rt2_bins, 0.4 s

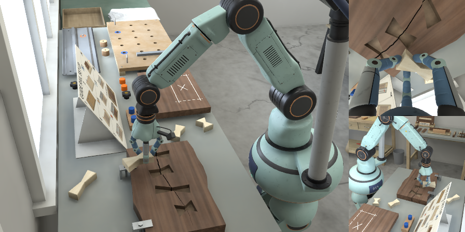R 444 159 105, 1 0 -100, 79 61 1, 29, tips 0 -21 146, 20 12 146, -20 11 146. Base. Camera 297 1058 916, 5 -81 -58, -100 -9 3

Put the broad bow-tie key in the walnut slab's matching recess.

0 100 75 124 128 128 51 230 128 128 128 128 128 128 128 128 128 128 128 128
